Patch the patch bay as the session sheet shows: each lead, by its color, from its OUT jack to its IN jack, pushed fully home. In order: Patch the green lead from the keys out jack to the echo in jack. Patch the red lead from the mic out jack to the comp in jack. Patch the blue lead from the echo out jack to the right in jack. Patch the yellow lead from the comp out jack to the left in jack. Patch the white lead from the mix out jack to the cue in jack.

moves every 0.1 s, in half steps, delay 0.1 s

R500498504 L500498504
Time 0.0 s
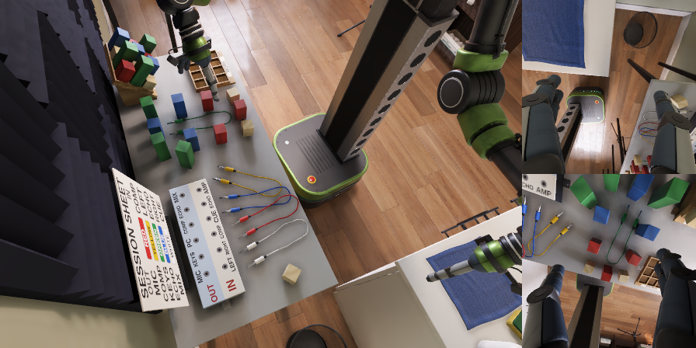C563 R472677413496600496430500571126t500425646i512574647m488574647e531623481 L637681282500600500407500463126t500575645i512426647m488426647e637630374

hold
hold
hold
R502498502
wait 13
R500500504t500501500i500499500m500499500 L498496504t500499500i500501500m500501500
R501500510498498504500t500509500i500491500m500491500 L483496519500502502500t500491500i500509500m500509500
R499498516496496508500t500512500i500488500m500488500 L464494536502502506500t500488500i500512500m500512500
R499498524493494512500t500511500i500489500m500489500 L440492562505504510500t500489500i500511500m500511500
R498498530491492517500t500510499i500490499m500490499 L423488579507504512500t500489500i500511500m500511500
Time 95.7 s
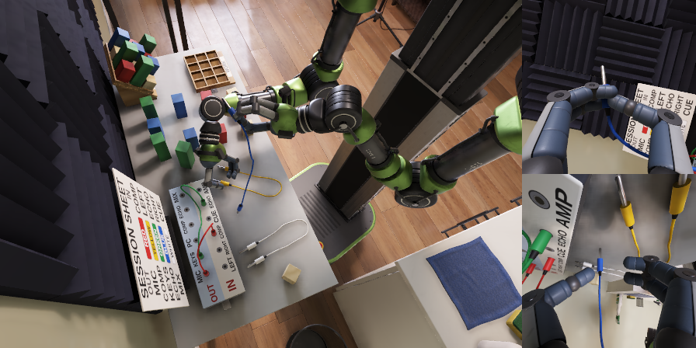C563 R495725352540578453557519580036t500473630i512526631m488526631e564679419 L500637353400491502492599510000t500507626i512501628m488486632e622679334

hold
hold
R504500498
R509506489498500504500
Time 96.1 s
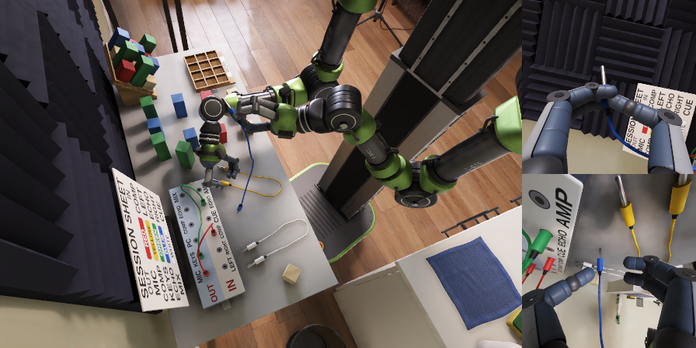C563 R495725352540578453557519580036t500473630i512526631m488526631e564679419 L500637353400491502492599510000t500507626i512501628m488486632e622679334

R517514477494500508500
R526522460491500515500
R535530448489500519500
R540532437489500521500
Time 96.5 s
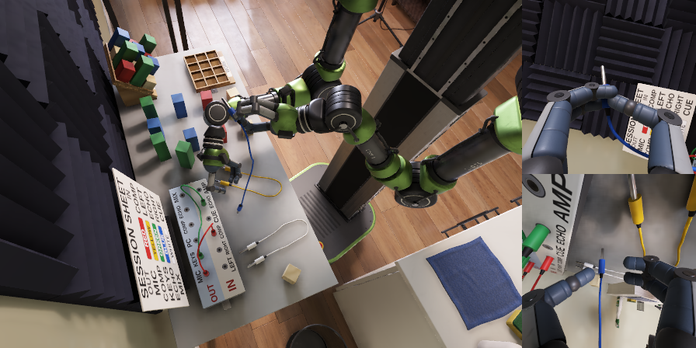C563 R498728347535579450555526579036t500473630i512526631m488526631e568679421 L500637353400491502492599510000t500507626i512501628m488486632e622679334

R540530437491502519500t500503500i500497500m500497500
R537524444t500505498i500496499m500496499
R529518456496502506500t500502500i500497500m500497500
R522510469t500506498i500496499m500496499
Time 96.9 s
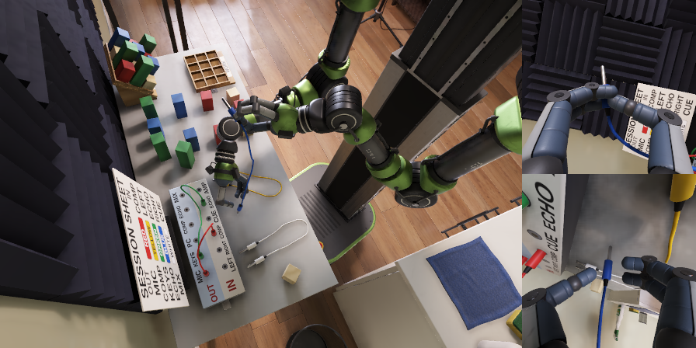C563 R503732337528580447553533578029t500477629i512523630m488523630e571679423 L500637353400491502492599510000t500507626i512501628m488486632e622679334

R515506479t500499501i500500501m500500501
Ri500501500m500501500
hold
hold
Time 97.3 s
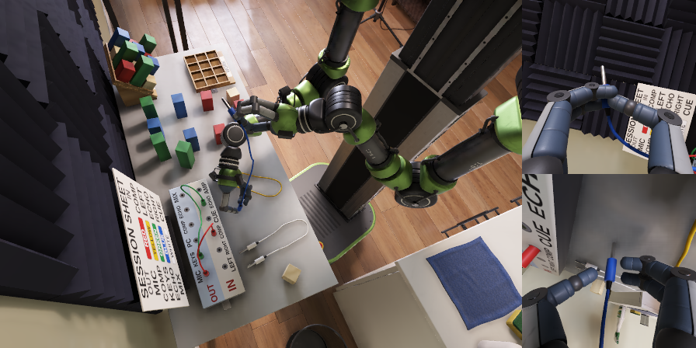C563 R505733334528580446553534578030t500476630i512523630m488523631e571679423 L500637353400491502492599510000t500507626i512501628m488486632e622679334

Rt500504500i500496500m500496500
Rt500505500m500495500
Rt500505500i500495500m500495500
Rt500505500i500495500m500495500
Rt500505500i500495500m500495500
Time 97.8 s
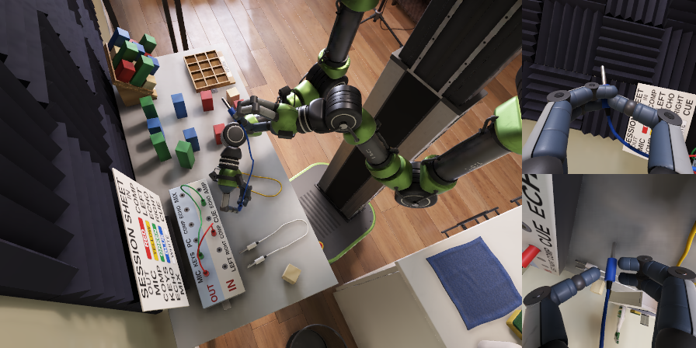C563 R505733334528580446553534578019t500482629i512518630m488518631e571679423 L500637353400491502492599510000t500507626i512501628m488486632e622679334

Rt500505500i500495500m500495500
Rt500505500i500495500m500495500
Rt500505500i500495500m500495500
Rt500503500i500495500m500498500
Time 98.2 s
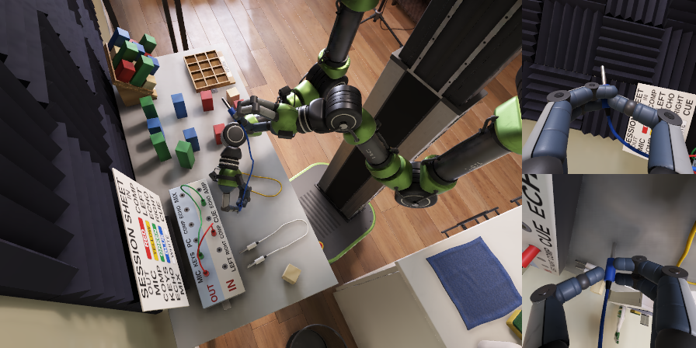C563 R505733334528580446553534578009t500487630i512512631m488513631e571679423 L500637353400491502492599510000t500507626i512501628m488486632e622679334

Rt500504497i500498499m500497498
Rt500512491i500492495m500490494
Rt500519484i500487491m500484489
Rt500519484i500487492m500481488
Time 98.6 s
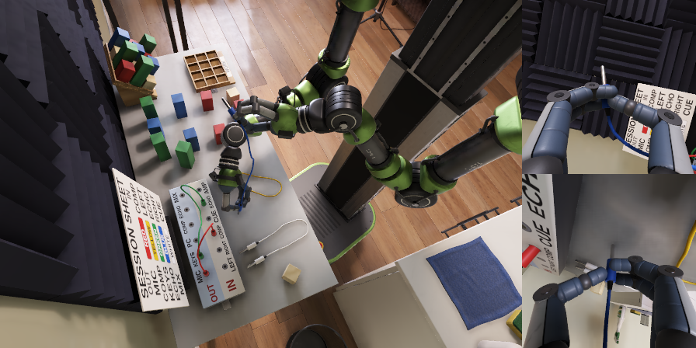C563 R505733334528580446553534578000t500492626i512504626m488513631e571679423 L500637353400491502492599510000t500507626i512501628m488486632e622679334

Rt500514491i500495499m500481489
Rt500507498i500499501m500482490
Rt500505499i500500501
Rt500507498i500499500m500481488
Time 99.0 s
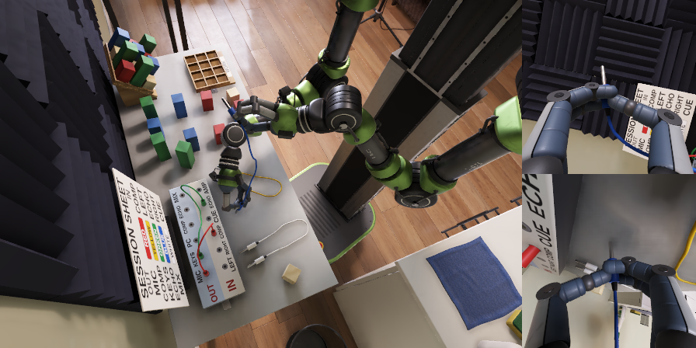C563 R505733334528580446553534578000t500494626i512501626m488515632e571679423 L500637353400491502492599510000t500507626i512501628m488486632e622679334

Rt500509496i500497499m500480488
Rt500506498i500499500m500482490
Rt500504499i500501501m500484491
hold
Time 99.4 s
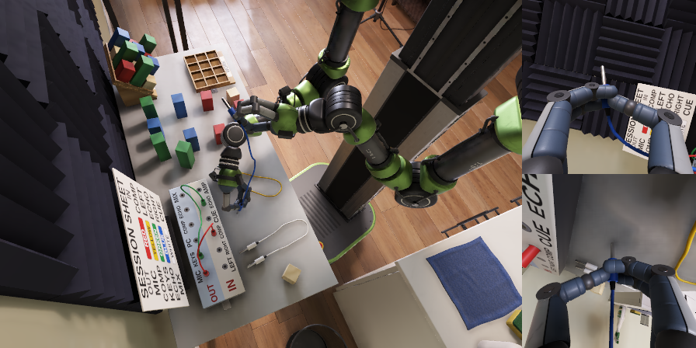C563 R505733334528580446553534578000t500492628i512502627m488514632e571679423 L500637353400491502492599510000t500507626i512501628m488486632e622679334

Rt500506497
L502500500
R504490500 L502506496494502498500
R504478500 L499516488486502495500
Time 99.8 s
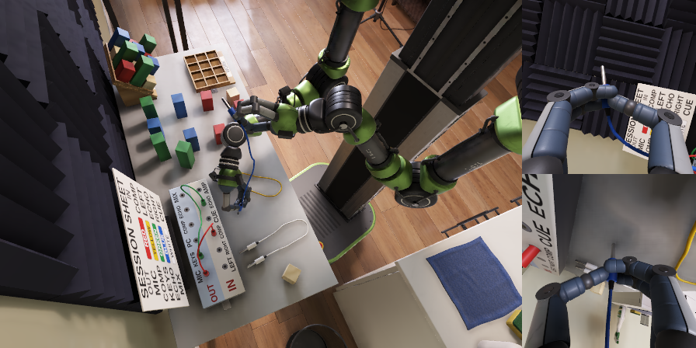C563 R505733334528580446553534578000t500491628i512502627m488513632e571679423 L500637353400491502492599510000t500507626i512501628m488486632e622679334

R502460500 L499530478473504492500
R500446498500500498500 L500542470465506488500
R492438498504500494500 L500550464459506486500
R486434497505500490500 L500552462457506487500
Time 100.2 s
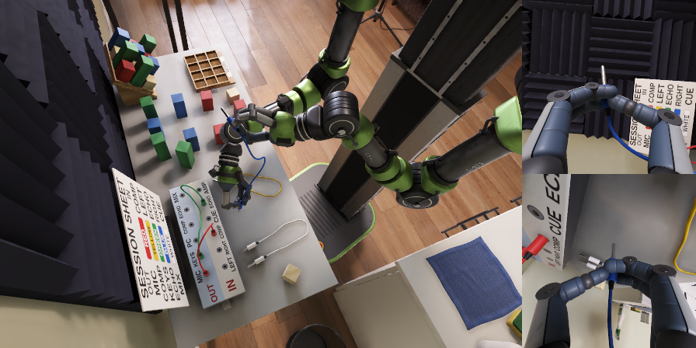C563 R505726334529579446554533578000t500491628i512502627m488513632e571679423 L499644349400498506498600492000t500507626i512501628m488486632e623679333

R478434495509500485500 L498552460455506487500
R472436494511502483500 L498552460455506485500
R461438490513502481500 L498552460455508485500
R453442489513504481500t500506497m500485489 L498550460457508485500
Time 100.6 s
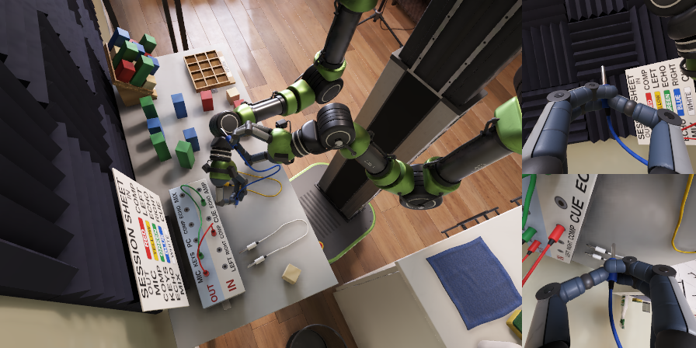C563 R500715333535579451557524579000t500491628i512502627m488513632e564679419 L499653342401508510504594467000t500507626i512501628m488486632e625679332

R445446485513504483500 L497550458457508485500
R439450484511504485500 L499550458457508485500
R433454482509502489500 L499550458457508483500
R429458484 L500550460457508483500
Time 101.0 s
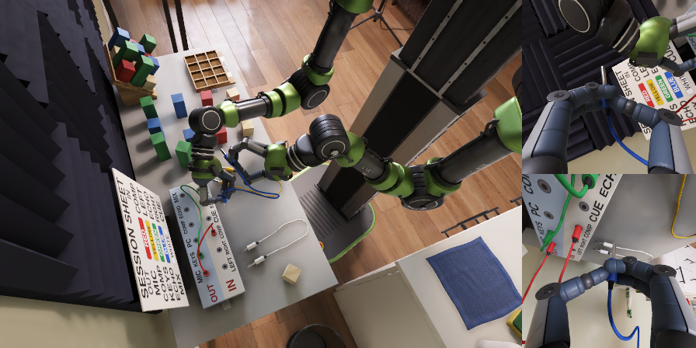C563 R490707331542579455560513579000t500491629i512502627m488513631e552678412 L498662335403520511510583445000t500507626i512501628m488486632e625679332

R429464486 L499548458457508483500
R429472488 L499546458457508483500
R429480490 L499546458457508483500
R431488490 L499546458457510483500
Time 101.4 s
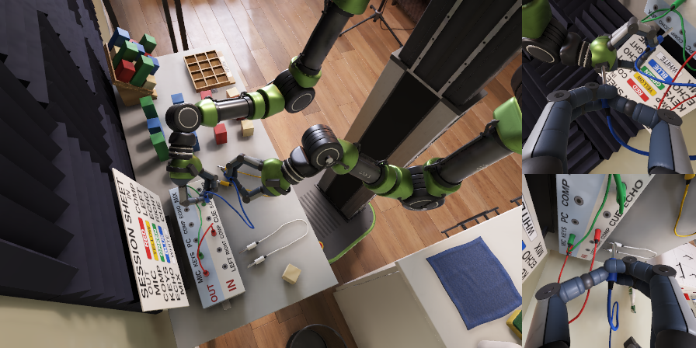C563 R478702328543579456560511579000t500491629i512502627m488513631e540675406 L497670328406532510514565425000t500507626i512501628m488486632e625679332

R435496492 L499544458457510483500
R442504493 L499544458457510483500
R452516499500502502500 L499544458457510481500
R462528502 L499544458459510480500
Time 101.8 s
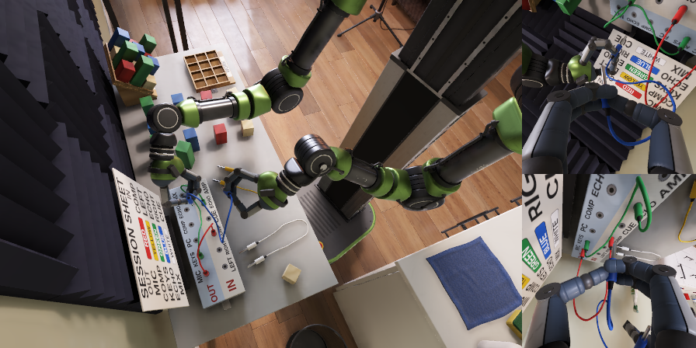C563 R468703327543579456560511579000t500491629i512502627m488513631e532671403 L497678321410543506515543411000t500507626i512501628m488486632e625679332

R472538506 L501542458459510480500
R480542507 L501540458459508480500
R489542509 L502538460461508482500
R495542510 L500534464465508484500
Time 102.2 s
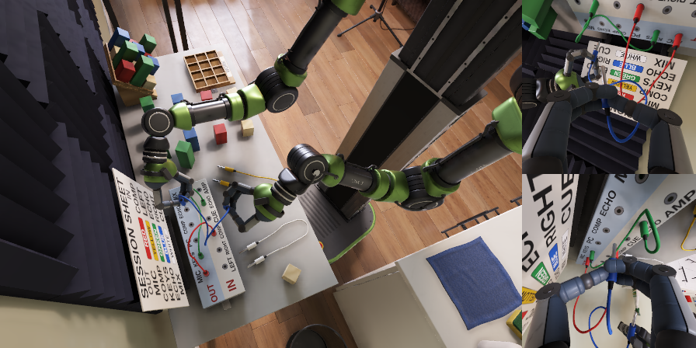C563 R463709328542579456561511579000t500491629i512502627m488513631e529670403 L497686314416554499513519403000t500507626i512501628m488486632e624679331

R497538510 L500530468469508486500
R499534510 L500526472473508488500
R500528508 L501522476475506489500
R500524508t500510494m500488495 L503520478479506489500
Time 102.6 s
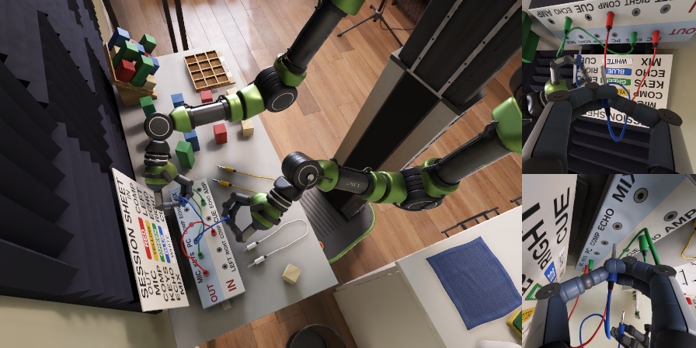C563 R463716330542579456561512579000t500491629i512502627m488513631e529670403 L496691309420560494509502400000t500507626i512501628m488486632e623679331

R500520506 L503516484483504491500
R500514504 L503512488488502493500
R502508502 L502506492492502496500
Ri500499499m500486492
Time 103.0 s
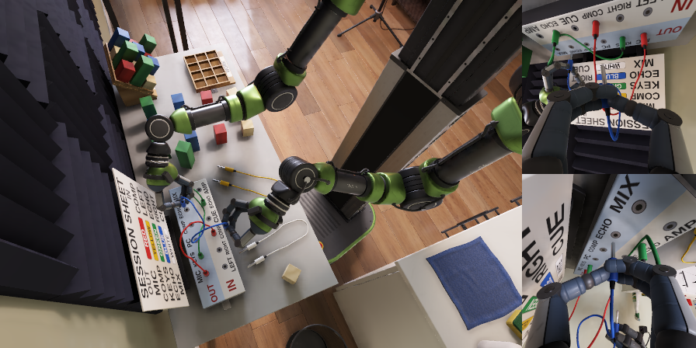C563 R462719331542579456561512579000t500493628i512503627m488514633e529670404 L496693306423563490507493400000t500507626i512501628m488486632e623679331

hold
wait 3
R502502502502500498500
R502504502
R502508502504500498500
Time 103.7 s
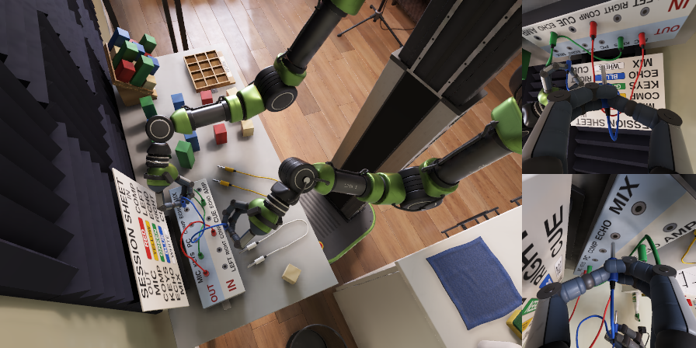C563 R462719331542579456561511579000t500493628i512503627m488514633e529670404 L496693306423563490507493401000t500507626i512501628m488486632e623679331

R504510502504500498500
R504512500
R504514500
R502514500
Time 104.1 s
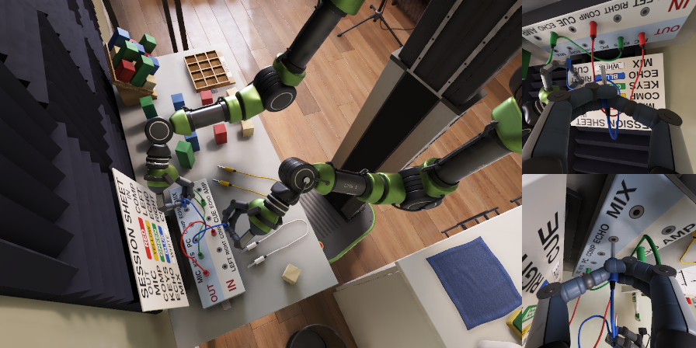C563 R463721331544579458561509579000t500493628i512503627m488514633e528670403 L496693306423563490507493401000t500507626i512501628m488486632e623679331

R502512500
R502510500
R502508500
R502506500
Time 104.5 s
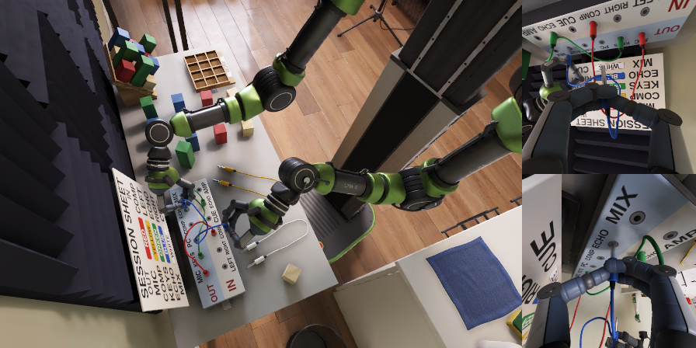C563 R463724331544579458561508579000t500493628i512503627m488514633e528670403 L496693306423563490507493401000t500507626i512501628m488486632e623679331

R502504500
hold
hold
hold
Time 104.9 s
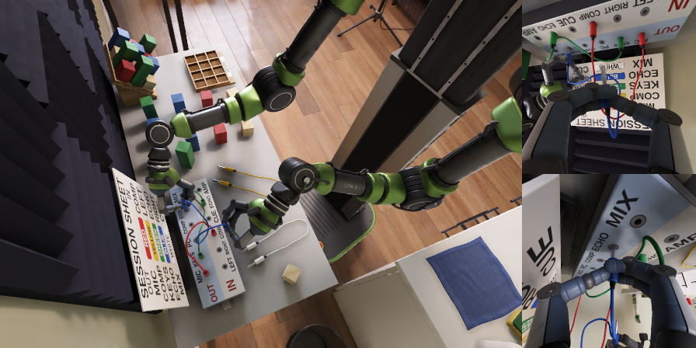C563 R463724331544579458561509579000t500493628i512503627m488514633e528670403 L496693306423563490507493401000t500507626i512501628m488486632e623679331

hold
R502502500
R502506500
R502510500
R502514500t500509494
R502518498t500511492i500497498m500483491
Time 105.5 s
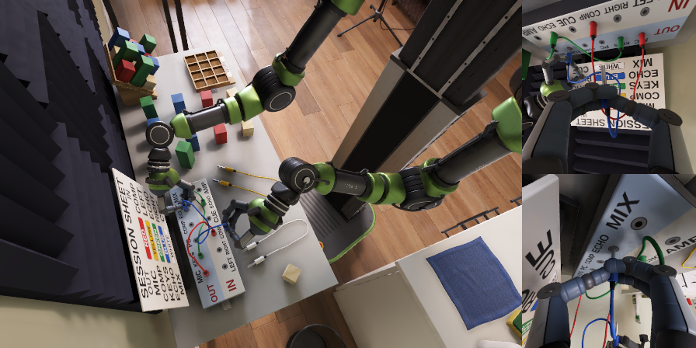C563 R463726331544579458561509579000t500493628i512503627m488514632e527669403 L497693306423563490507493401000t500507626i512501628m488486632e623679331

R500522498t500513490i500495497m500482490
R500522500t500515489i500494497m500480489
R502524500t500516488i500493496m500478488
R502530502t500517487i500492495m500476486
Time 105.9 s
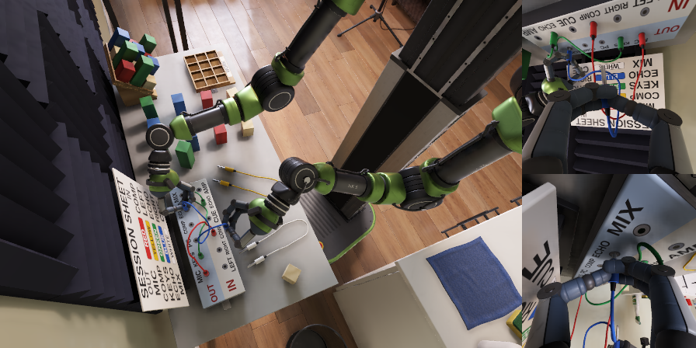C563 R462728331544579458561509579000t500495626i512501626m488515632e526669402 L497693306423563490507493401000t500507626i512501628m488486632e623679331

R502532500 L500500500
R502528500
R502522500
R502520502502500500500
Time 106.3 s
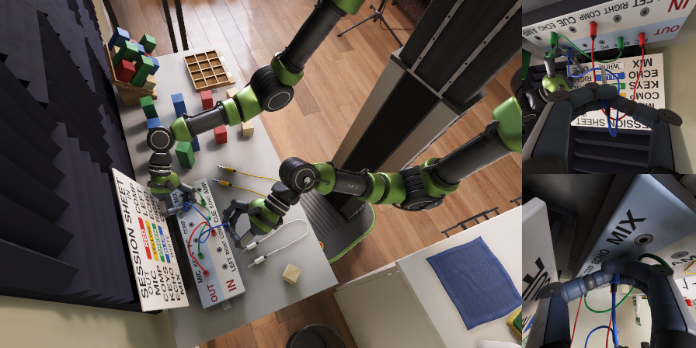C563 R463730330544579457561509579000t500496625i512500625m488515632e525668402 L497693306423563490507493401000t500507626i512501628m488486632e623679331

hold
hold
hold
hold
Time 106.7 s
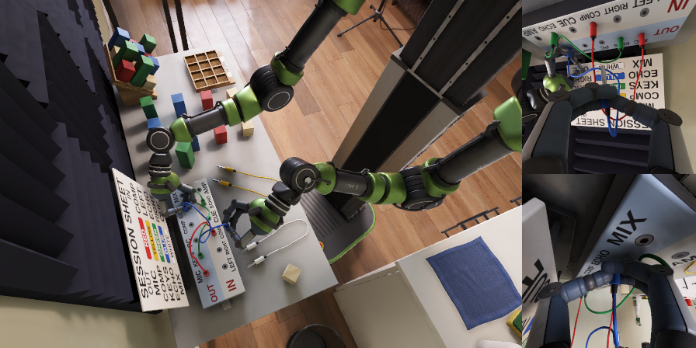C563 R463731330544579458561508579000t500496624i512500625m488515632e525668402 L497693306423563490507493401000t500507626i512501628m488486632e622679331

R502510504
R502504504t500514490i500494497m500478487
R502502502t500508495i500499500m500482490
Rt500495502i500511504m500494496
Rt500485505i500517505m500502498
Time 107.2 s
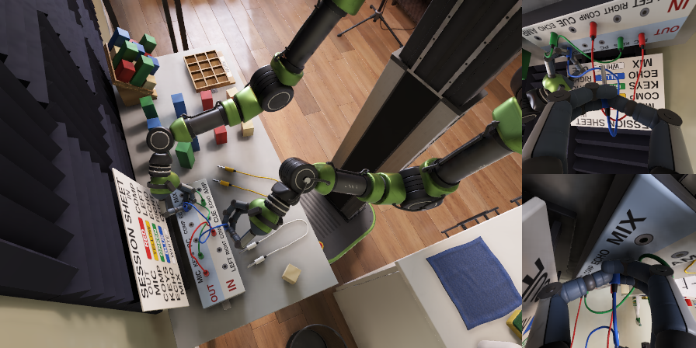C563 R463730330544579458561507579000t500495624i512501625m488516632e526669402 L496693306423563490507493401000t500507626i512501628m488486632e622679331

Rt500484505i500517505m500504498
Rt500486504i500516505
Rt500489502i500513504m500503499
R496498498t500490502i500513505
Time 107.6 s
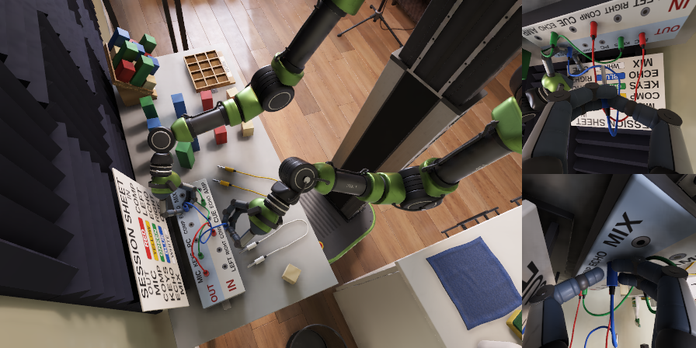C563 R463731331544580459560508579016t500483629i512514628m488519630e526669402 L497693306423563490507493401000t500507626i512501628m488486632e623679331

R494498500t500489501i500513504m500503500
R490492507t500490501i500512505
R485482515i500511505m500501501
R478466527t500492500i500509504 L506506500498502500500
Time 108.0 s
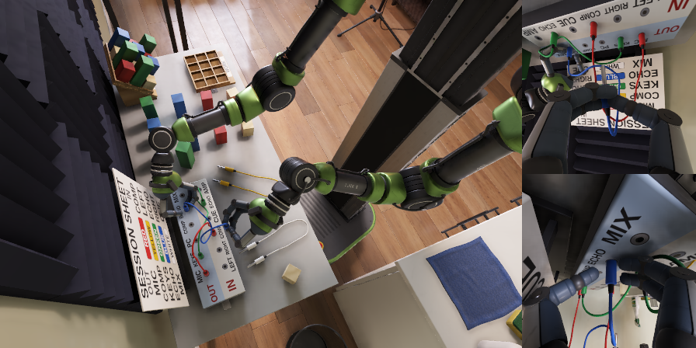C563 R464730331544580459560508579028t500477630i512523630m488522630e527669403 L497693306423563490507493401000t500507626i512501628m488486632e623679331

R474446534t500494500m500499500 L514512497496504498500
R474418530i500496499 L522520495494508498500
R479394523t500500499i500504500m500498499 L524526493492510498500
R485378517t500512494i500497498m500493497 L525532490492510498500
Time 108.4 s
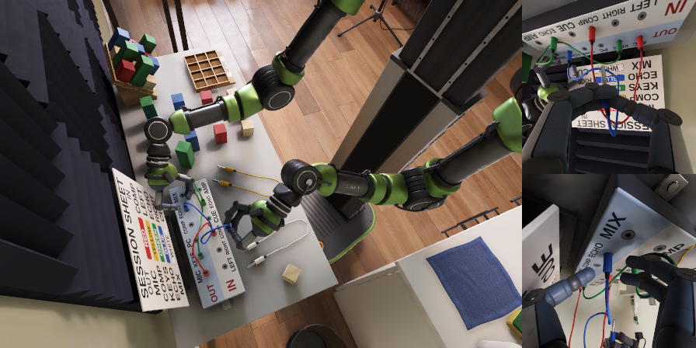C563 R460721336543580458560509579035t500472630i512528633m488521630e526669405 L499695305423563491504490401000t500507626i512501628m488486632e626679331

R491376521t500522489i500491495m500487494 L521538487490510497500
R497390542t500524486i500484492m500484493 L511552481488514497500
R502412568t500493505i500496500m500507503 L491564479488516497500
R505442576t500485509 L459568478490514499500
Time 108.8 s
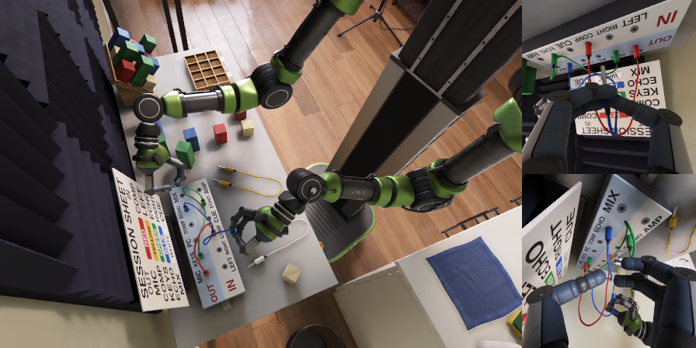C563 R458702340543580458561508579002t500494619i512518627m488508625e526669407 L501703303424564492497484401000t500507626i512501628m488486632e630679331

R504464570 L435562482492510498500
R503480558 L437554486t500490494i500505497m500513494
R505488546 L457548491t500488492i500507496m500514493
R506490536 L482540497500502500500t500487490i500508495m500516491
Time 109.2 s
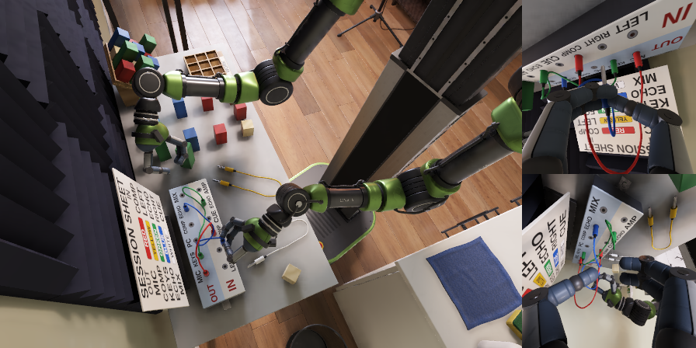C563 R458696352544580458561508579027t500477629i512521631m488521631e527671410 L492713300424565494491480402000t500507626i512502628m488486632e621679330

R506492526 L500530500
R505494516 L506518502t500490494i500505497m500514493
Lt500493496i500503499m500512495
hold
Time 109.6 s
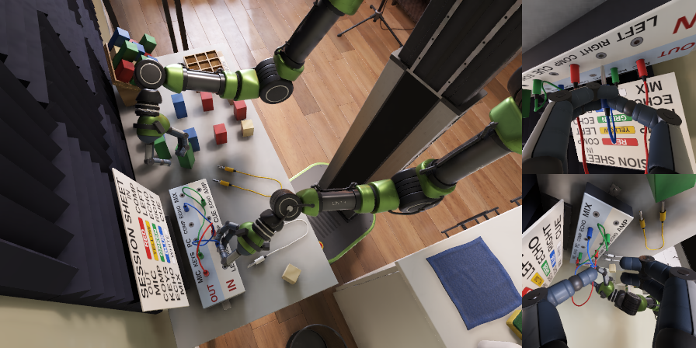C563 R459695356544579458561508579028t500477629i512522631m488522631e528671412 L491718300424565494491480402000t500507626i512502628m488486632e621679330

Li500503498m500512494
hold
hold
L502498500
